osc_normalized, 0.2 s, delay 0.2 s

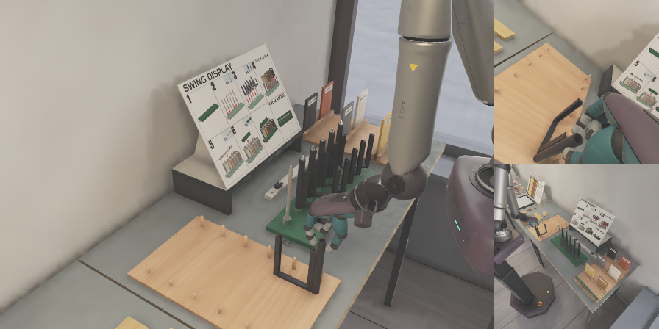R 384 46 142, 6 -2 -100, 93 -35 6, 10, tips 15 29 124, 15 64 125, 6 43 74, -10 40 66, -21 39 60. Base. Camera 393 773 773, 17 -83 -53, -98 -21 1

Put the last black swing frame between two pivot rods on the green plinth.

[0.000, 0.000, 0.000, 0.000, 0.000, 0.000, 0.92, 0.000, -0.009, 0.000, 0.000, -0.008, 0.000, 0.000, 0.000, 0.000, 0.000, 0.000, 0.000, 0.000, 0.000, 0.000, 0.000, 0.000, 0.000]
